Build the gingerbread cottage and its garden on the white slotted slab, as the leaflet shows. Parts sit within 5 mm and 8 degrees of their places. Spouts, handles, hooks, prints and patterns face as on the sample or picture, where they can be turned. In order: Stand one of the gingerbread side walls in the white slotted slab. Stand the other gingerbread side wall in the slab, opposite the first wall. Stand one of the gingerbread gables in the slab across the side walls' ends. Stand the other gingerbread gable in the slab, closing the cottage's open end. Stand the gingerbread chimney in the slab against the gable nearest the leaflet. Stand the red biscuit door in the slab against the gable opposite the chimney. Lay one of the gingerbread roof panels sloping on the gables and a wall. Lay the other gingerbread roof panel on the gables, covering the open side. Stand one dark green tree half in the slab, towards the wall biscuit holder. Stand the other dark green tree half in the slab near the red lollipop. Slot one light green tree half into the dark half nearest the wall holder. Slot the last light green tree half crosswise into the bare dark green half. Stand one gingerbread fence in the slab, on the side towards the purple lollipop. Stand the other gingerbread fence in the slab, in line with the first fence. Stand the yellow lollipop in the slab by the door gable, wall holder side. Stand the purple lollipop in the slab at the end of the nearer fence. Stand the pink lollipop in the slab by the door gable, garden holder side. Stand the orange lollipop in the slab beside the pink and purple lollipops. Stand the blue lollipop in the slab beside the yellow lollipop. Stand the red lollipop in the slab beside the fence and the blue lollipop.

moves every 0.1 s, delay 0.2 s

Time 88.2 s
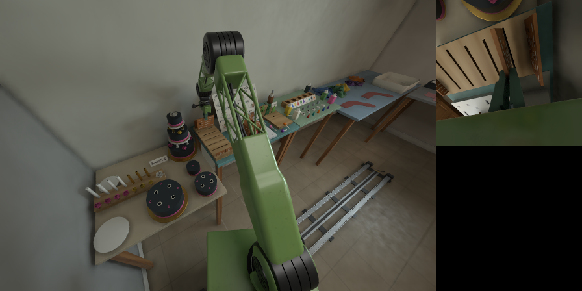C546 R477669481499600495458504591005e506536396

R518486492491516503500
R520489491491516503500
R522491492491516503500
R523493492491516503500
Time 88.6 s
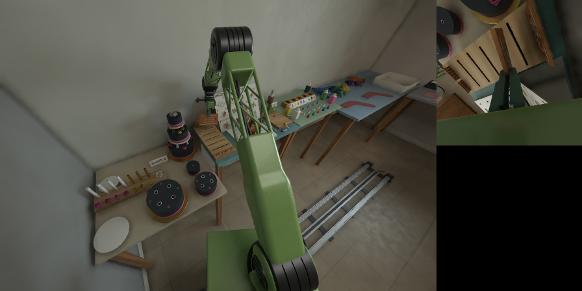C546 R484663478493599485477513597005e511534396

R524495492491516502500
R525496492491516502500
R525496492491516503500
R526497492490516503500
